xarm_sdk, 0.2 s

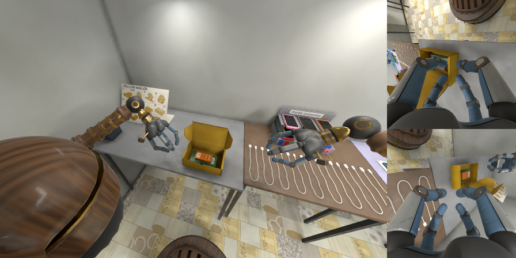R 608 -144 1028, -15 70 -70, 69 58 43, 40, tips 0 -30 179, 30 0 179, 0 29 179, -30 0 179. L 483 347 963, 1 -61 -79, -78 49 -39, 40, tips 0 29 179, 30 0 179, 0 -30 179, -29 0 179. Base. Head 25 42. Camera 110 36 1519, 67 31 -67, 42 -91 0
right.set_servo_cartesian([607.7, -144.2, 1028.1, 148.5, -34.8, 149.4])
right.set_gripper_position(174)
right.move_thumb(0.0, -30.0, 179.2)
right.move_index(29.6, -0.2, 179.1)
right.move_middle(0.1, 29.5, 178.7)
right.move_ring(-29.8, -0.4, 178.7)
left.set_servo_cartesian([483.0, 347.0, 963.1, -154.0, -28.2, -135.4])
left.set_gripper_position(175)
left.move_thumb(0.0, 29.3, 179.1)
left.move_index(29.8, 0.1, 178.8)
left.move_middle(0.1, -30.5, 178.9)
left.move_ring(-29.3, -0.4, 178.7)
base.move(0.0, 0.0, 0.0)
head.move(25.0, 42.1)

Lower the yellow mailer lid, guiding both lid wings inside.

right.set_servo_cartesian([619.9, -118.8, 1024.2, 140.3, -39.8, 154.9])
right.move_thumb(0.0, -30.1, 179.2)
right.move_index(29.7, -0.2, 179.0)
right.move_middle(0.1, 29.6, 178.6)
right.move_ring(-29.9, -0.4, 178.6)
left.set_servo_cartesian([487.2, 375.0, 968.3, -146.3, -34.0, -139.6])
left.set_gripper_position(176)
left.move_thumb(0.0, 29.4, 179.1)
left.move_index(30.0, 0.1, 179.0)
left.move_middle(0.3, -30.0, 179.0)
left.move_ring(-29.8, -0.4, 178.9)
